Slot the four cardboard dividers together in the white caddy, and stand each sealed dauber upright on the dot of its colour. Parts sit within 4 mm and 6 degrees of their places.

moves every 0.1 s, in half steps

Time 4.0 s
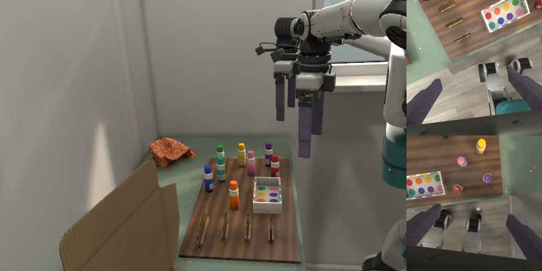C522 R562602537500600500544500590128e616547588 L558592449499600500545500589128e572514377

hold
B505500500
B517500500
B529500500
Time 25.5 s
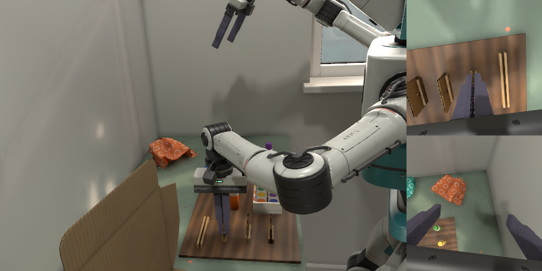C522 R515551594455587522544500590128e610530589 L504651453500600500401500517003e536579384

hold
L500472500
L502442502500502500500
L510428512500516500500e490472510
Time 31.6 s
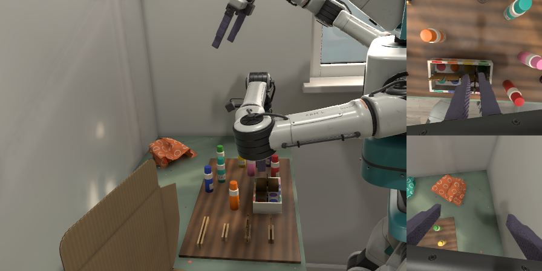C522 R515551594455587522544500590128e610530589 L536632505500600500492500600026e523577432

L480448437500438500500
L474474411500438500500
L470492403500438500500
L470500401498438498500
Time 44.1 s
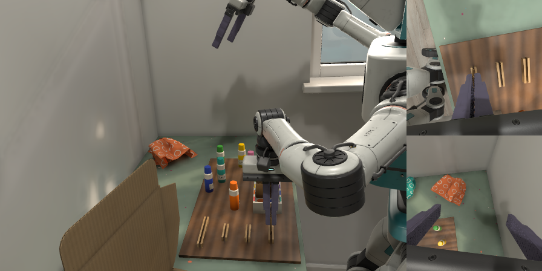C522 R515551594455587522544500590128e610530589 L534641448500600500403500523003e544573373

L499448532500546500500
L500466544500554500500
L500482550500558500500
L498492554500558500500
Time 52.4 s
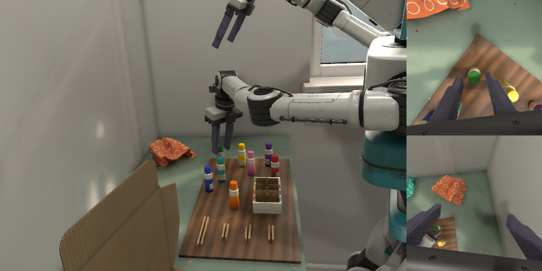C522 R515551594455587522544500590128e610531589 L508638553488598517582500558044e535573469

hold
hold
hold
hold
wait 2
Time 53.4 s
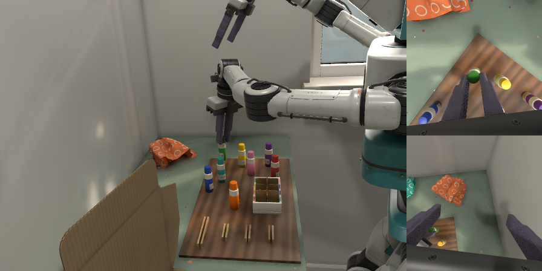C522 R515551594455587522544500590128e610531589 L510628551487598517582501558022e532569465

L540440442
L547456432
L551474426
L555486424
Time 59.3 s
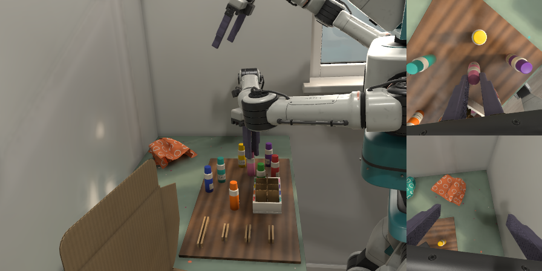C522 R515551594455587522544500590128e610531589 L533638537500600500582500558022e531573461

L502434496
L509412484
L515408471
L522414453500502498500
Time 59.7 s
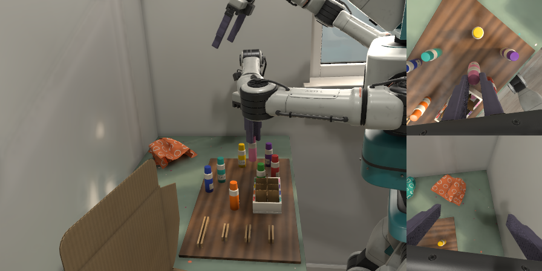C522 R515551594455587522544500590128e609531589 L535621533499600500581501558022e529564459

L531430435e480454445
L539460420e479464433
L544486412e481470425
L537504421e487478433
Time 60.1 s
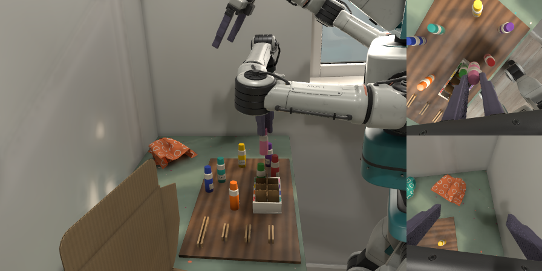C522 R515551594455587522544500590128e610530589 L542611519499600501582500557022e524556444

L528508439e492494454
L517506467
hold
hold
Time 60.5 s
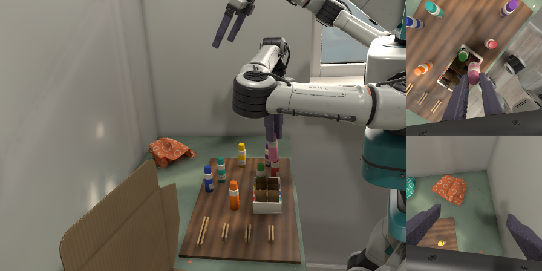C522 R515551594455587522544500590128e610530589 L547612508500600500582500557022e523556437

hold
L498528500
L498556500
L498578498
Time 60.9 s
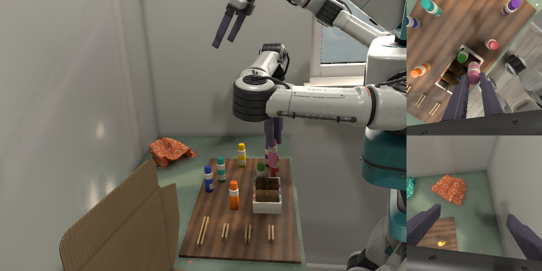C522 R515551594455587522544500590128e610530589 L547616508500600500582500557022e523559437

L500586500500498502500
L500576500
L500556500
L500536498
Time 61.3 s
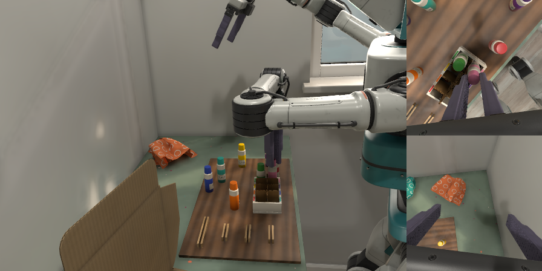C522 R515551594455587522544500590128e610530589 L547634508500600499581501558022e523567437

L500520500500502500510
L500508500500500500508
L500502500500500500500
hold
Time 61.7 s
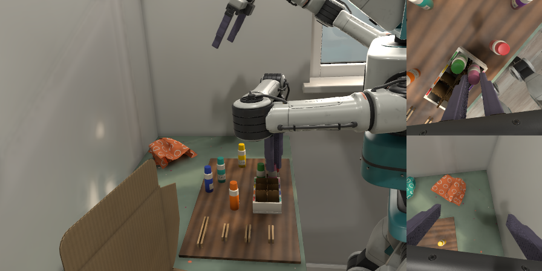C522 R515551594455587522544500590128e610530589 L547637508500600500582501558031e523569437

hold
hold
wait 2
L500468500
L498438506500500500515
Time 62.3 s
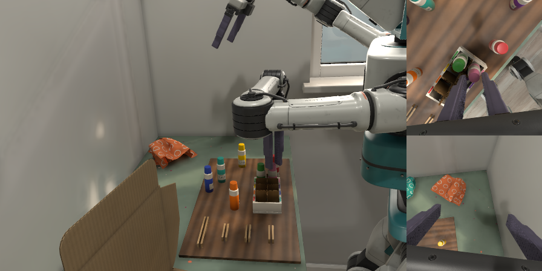C522 R515551594455587522544500590128e610530589 L547632508500600500582501558030e523567437

L487434535
L473448565
L465470587
L460492596
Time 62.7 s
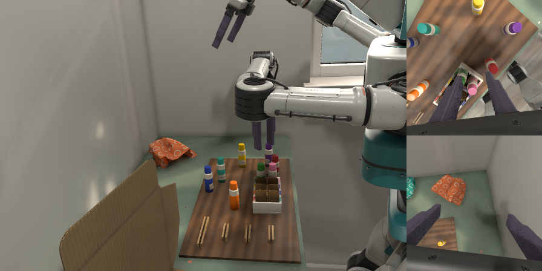C522 R515551594455587522544500590128e610530589 L541623523500600499582500557045e525562448

L458502598502500500500
L456506598
L458514596
L460522592
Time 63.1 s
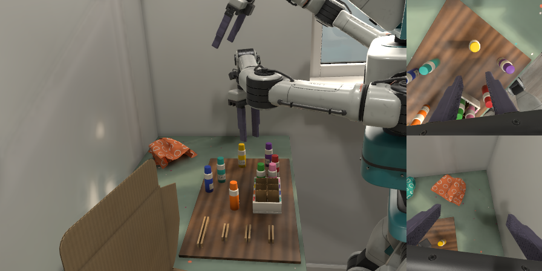C522 R515551594455587522544500590128e610530589 L532625544501600499582500557045e534562467

L467530573
L476534551
L485524527
L494510510
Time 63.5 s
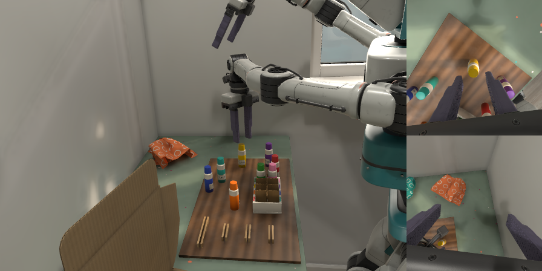C522 R515551594455587522544500590128e610530589 L528630554501600499582500558045e544564481

hold
L500502500
hold
hold
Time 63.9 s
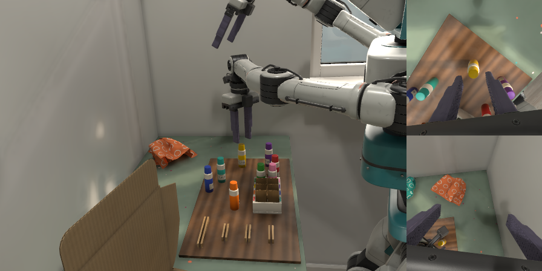C522 R515551594455587522544500590128e610530589 L527630554500600500582500557045e544564481

L500522500
L500542500
L500542500
L500526500
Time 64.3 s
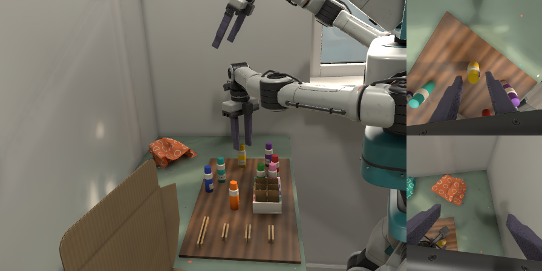C522 R515551594455587522544500590128e610530589 L527637554500600500582500557045e544568481

L500512500
hold
hold
L500500500500500500474
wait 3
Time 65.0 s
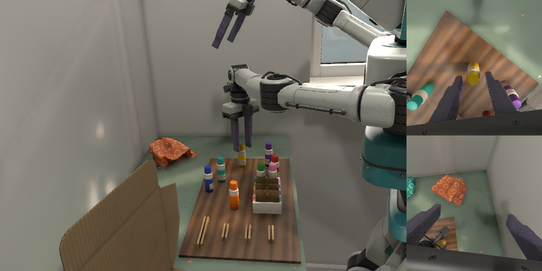C522 R515551594455587522544500590128e610530589 L527638554500600500582500557045e544569480

hold
hold
hold
hold
L500470498500500500496
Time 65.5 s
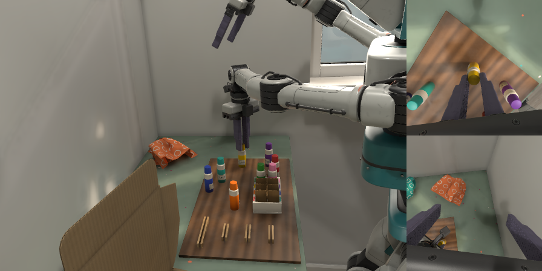C522 R515551594455587522544500590128e610530589 L527638554500600500582500557022e544569480

L500440492
L503420478
L506416460
L510422440
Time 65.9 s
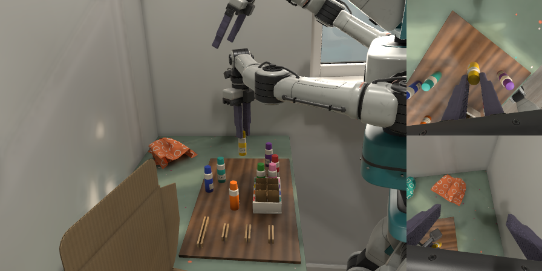C522 R515551594455587522544500590128e610530589 L528623549499600500582500557022e539560474

L513434424
L516454413
L516470407
L516486403
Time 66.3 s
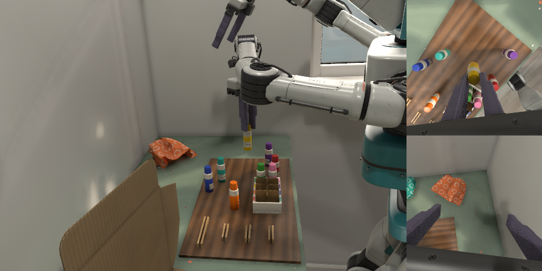C522 R515551594455587522544500590128e610530589 L531612531499600501582500557022e528556456

L516496401
L518502399
L518504403
L513506418
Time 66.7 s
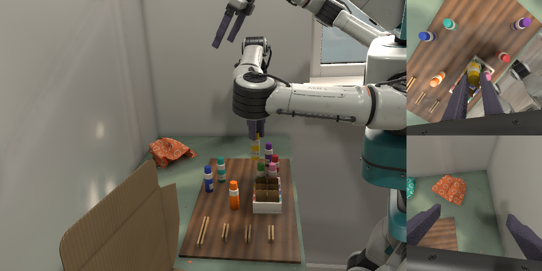C522 R515551594455587522544500590128e610530589 L535611509499600501582500557022e523557435

L510508438
L507506466
hold
L500502500
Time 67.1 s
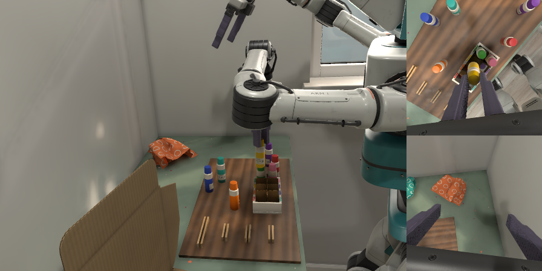C522 R515551594455587522544500590128e610530589 L536612501500600500582500558022e522558428

hold
hold
hold
L500526500
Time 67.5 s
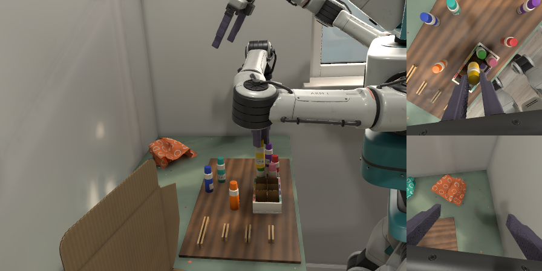C522 R515551594455587522544500590128e610530589 L536613501500600500582500558022e522558428

L500554500500500498500
L498576498e498530492
L498584498
L500574500
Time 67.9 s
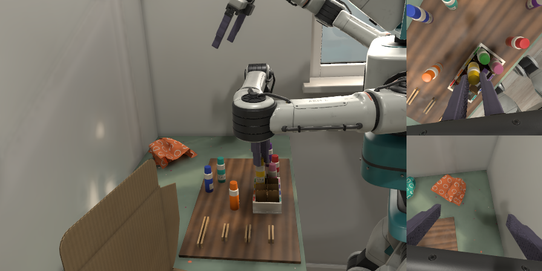C522 R515551594455587522544500590128e610530589 L536628501501600500582499558022e522565427

L500556500
L500536500
L500520500500500502510
L500508500500500500508
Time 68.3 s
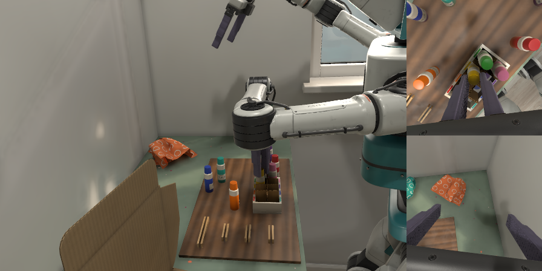C522 R515551594455587522544500590128e610530589 L536637501500600500582500557022e522569427

L500502500
hold
hold
hold
hold
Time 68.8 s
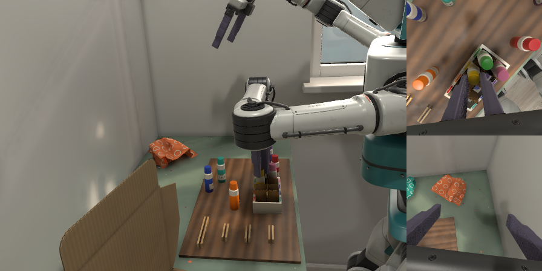C522 R515551594455587522544500590128e610530589 L536637501501600500582499557022e522569426

hold
hold
hold
hold
L500468500
